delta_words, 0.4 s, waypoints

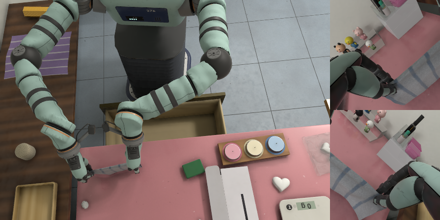R -279 859 132, 11 99 -1, 17 -3 -98, 0, tips 13 31 105, 18 42 105, 3 41 105. L -140 860 156, -9 99 -5, -17 3 98, 0, tips 13 -32 106, 18 -44 106, 3 -42 106. Base. Camera 1364, -4 93 38, 100 4 0

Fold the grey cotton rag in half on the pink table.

R left 8 up 14 away 90 cw 3t501511497i499493498m501498498 L left 7 up 15 away 86 cw 3t501488496i499508497m500504498 B500500500
